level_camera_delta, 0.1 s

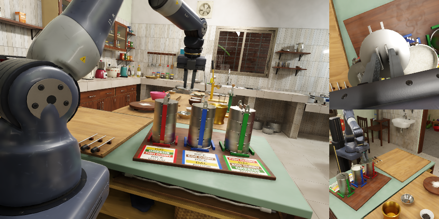R 108 65 814, 3 97 26, 99 1 -15, 19. Base. Camera 316, 2 22 98, 100 -9 0

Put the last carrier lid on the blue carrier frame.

R537496463499498499489 B500500500
